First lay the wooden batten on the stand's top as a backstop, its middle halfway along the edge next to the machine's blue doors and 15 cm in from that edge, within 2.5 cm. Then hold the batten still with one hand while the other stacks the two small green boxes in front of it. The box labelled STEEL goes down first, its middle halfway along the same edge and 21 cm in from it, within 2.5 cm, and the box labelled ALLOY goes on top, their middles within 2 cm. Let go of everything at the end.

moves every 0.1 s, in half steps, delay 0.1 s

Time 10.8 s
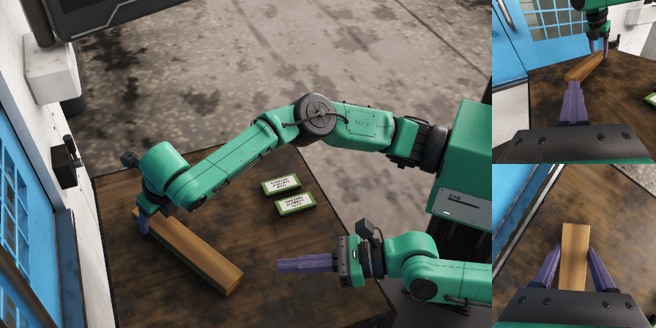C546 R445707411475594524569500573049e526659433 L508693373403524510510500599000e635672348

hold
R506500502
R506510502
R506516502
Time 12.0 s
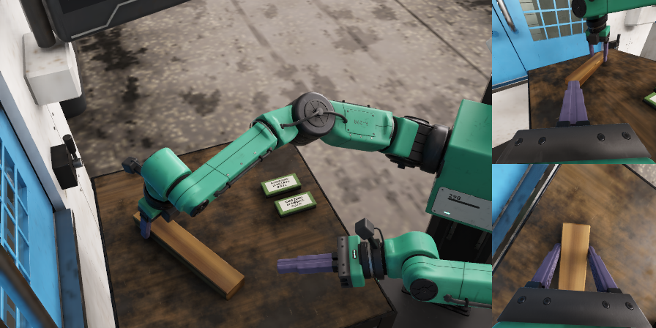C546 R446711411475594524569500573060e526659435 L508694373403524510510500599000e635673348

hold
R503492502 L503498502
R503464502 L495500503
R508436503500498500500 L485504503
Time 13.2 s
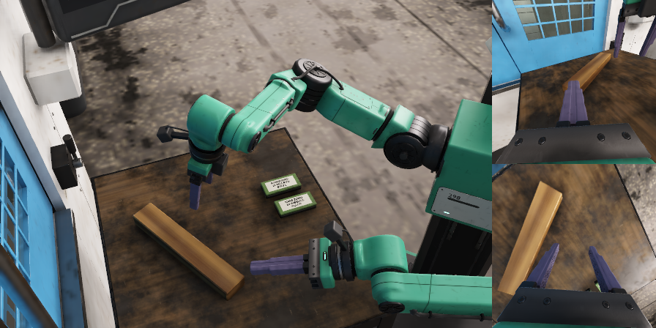C546 R472698422483598513533493594060e529662466 L495697375404524510511500599000e625684355

R603500537498456483500e563460569 L479504504
R615500544496452482500e586444572 L482508506
R615500544495452481500e585464564 L487510510500500503500e483506525
R604502539494456482500e568496556 L488508509e488492516
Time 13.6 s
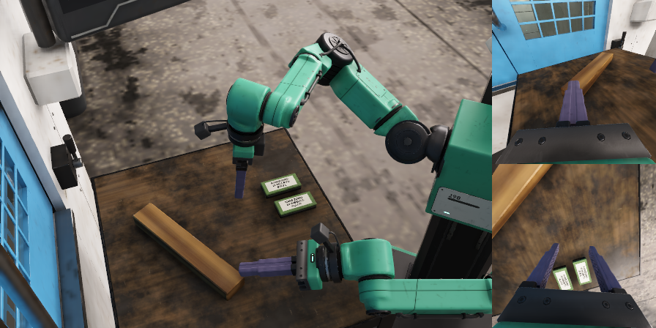C546 R493698429490599506499493600060e542657481 L490699376404524511511499599000e620689361

R587502532494462485500e551514545 L492506507500502503500e494486508
R571502526494468488500 L497512498499500502500e498486499
R552510518497478490500e522526527 L499516489500496500500e500494500
R534518512498486493500 L501512493
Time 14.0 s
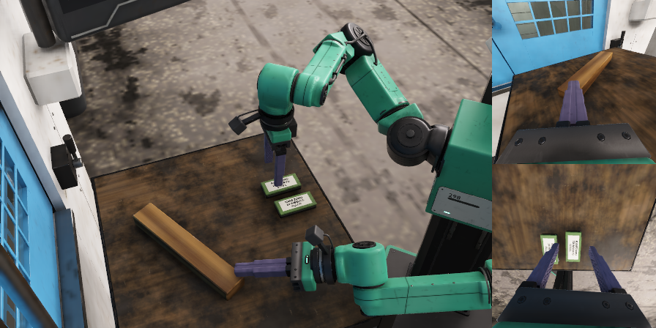C546 R510699436497600500473499596060e555658492 L488702376403524511511500599000e619686363

R518516504 L501508498500498500500
hold
R504498501
hold
hold
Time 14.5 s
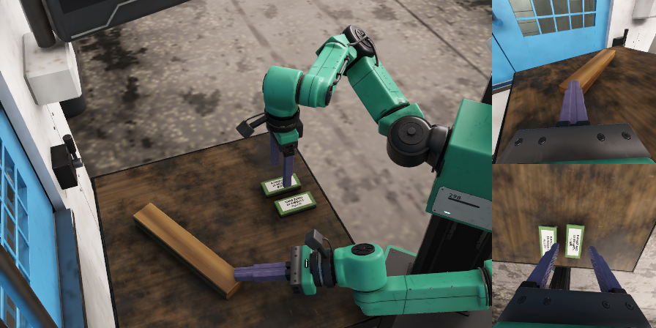C546 R513701437500600499469500595060e557661494 L488703375403524510510500599000e619686363

hold
hold
hold
L506496502
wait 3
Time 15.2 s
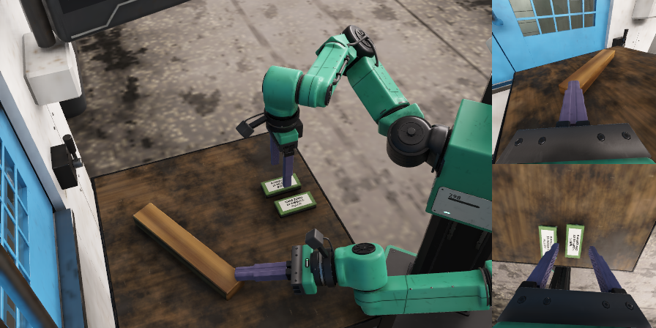C546 R513701437500600500469500595060e557661494 L488703376403524510510500599000e619686362

hold
L502500501
L502502501
hold
L503502502
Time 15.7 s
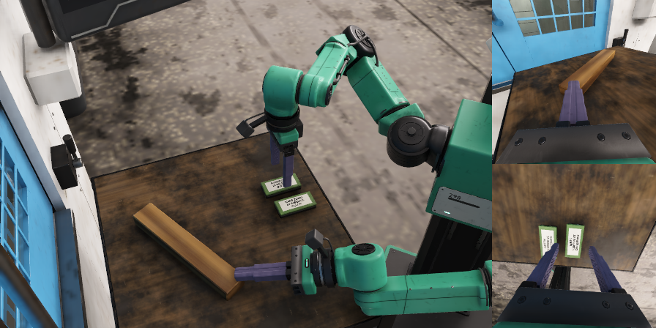C546 R513701437500600500469500595060e557661494 L488703375403523510510500599000e619686362

L503504502
hold
hold
hold
R502518501500498500492
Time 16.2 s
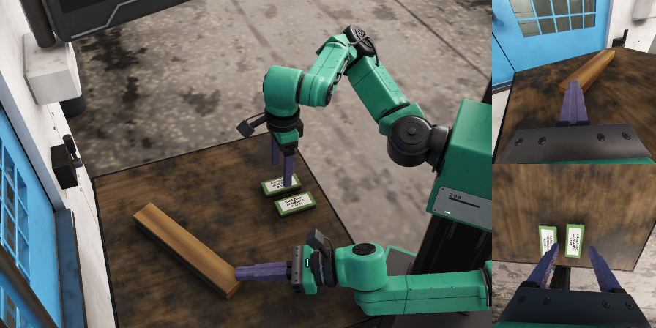C546 R513701437500600500469500595060e557661494 L488703376403523510510500599000e619687362

R502534501 L502506501
R502540501
R502536501
R503530500
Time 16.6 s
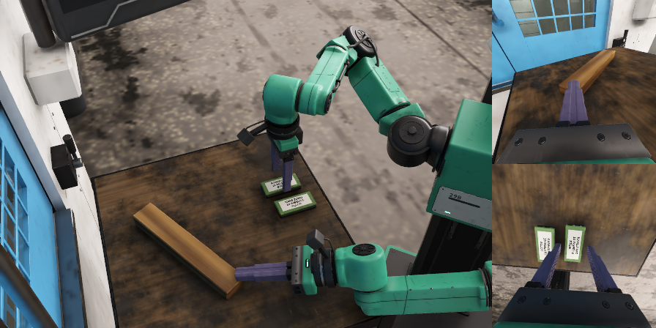C546 R513707437500600500468500595052e557662495 L488703375403523510510500600000e619687362

R503522500
R502512501
hold
hold
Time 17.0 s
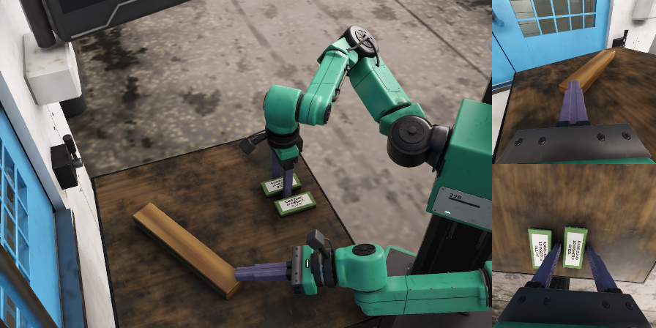C546 R514713437500600500468501595052e558663496 L488703375403523510510500600000e619687362

hold
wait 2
R498500499
hold
hold
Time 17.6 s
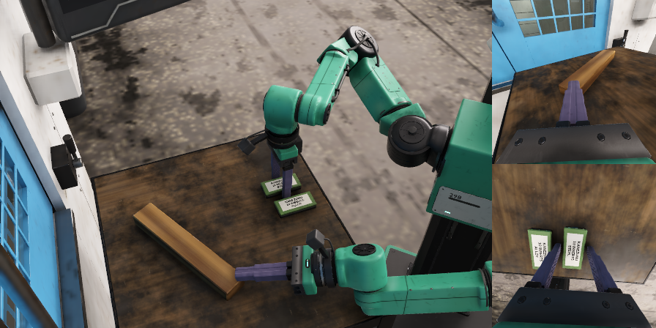C546 R513713437500600499468501595052e558663496 L488703375403523510510500600000e619687362

hold
R502498501500500500460
R502498501500500500460
R500498500500500500460
R500498500500500500460
R501500498500500500490
